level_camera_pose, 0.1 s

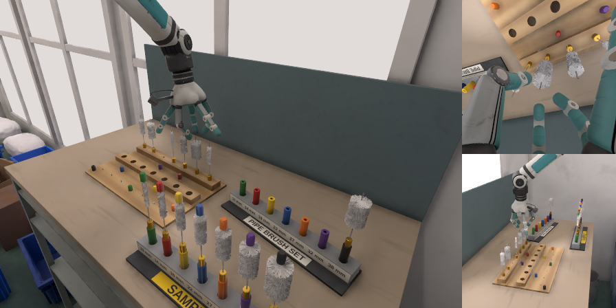R -102 339 771, 18 98 -11, 50 0 87, 43, tips 0 -30 147, 113 -36 129, 18 24 147, -17 24 147, -111 -36 131. Base. Camera 517, 1 47 88, 100 -2 0
R474585443518598489550500587043t500500500i500500500m500500500r500500500l500500500 B500500500

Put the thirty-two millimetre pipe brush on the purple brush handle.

R475584442518598489550500587043l498500498
